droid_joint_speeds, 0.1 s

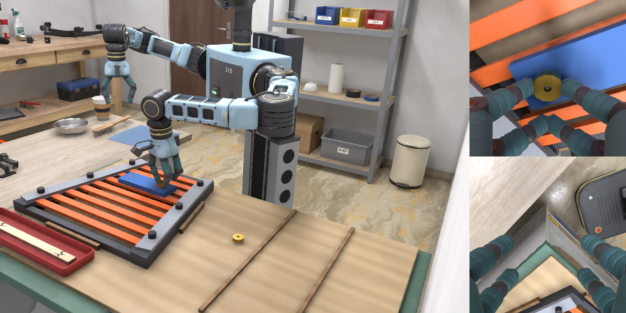R joints 112 64 -93 118 -74 100 75, 400 -241 198, 0 0 -100, -94 34 0, 60, tips 19 -38 131, 19 38 131, -19 37 131, -19 -38 131. L joints 88 52 -90 107 -87 92 -31, 437 200 73, -10 0 -99, 6 -100 0, 19, tips 19 18 129, 19 -18 131, -19 -4 126, -19 5 126. Torso joints 658. Base. Camera 914 1172 587, -54 -75 -38, -82 57 4

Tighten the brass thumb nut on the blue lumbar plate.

[-0.01, 0.00, -0.01, 0.00, -0.01, -0.01, 0.00, 0.46, 0.000, 0.000, 0.000, 0.000, 0.000, 0.000, 0.000, 0.000, 0.000, 0.000, 0.000, 0.000, 0.08, -0.01, -0.07, -0.02, -0.14, 0.07, -2.20, 0.96, 0.000, 0.000, 0.000, 0.000, 0.000, 0.000, 0.000, 0.000, 0.000, 0.000, 0.000, 0.000, 0.003, 0.000, 0.000, 0.00]
